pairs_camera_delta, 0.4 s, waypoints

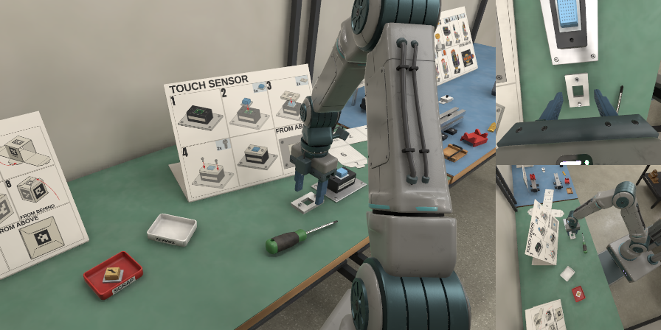R 154 70 1001, -2 84 54, 63 43 -65, 60. Base. Camera 636, 2 -84 -54

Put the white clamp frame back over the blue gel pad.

position x=+0 y=+18 z=+13 rotation rx=+0.1 ry=-0.4 rz=-0.2 | base forward=+0 left=+0 turn_left=+0.0
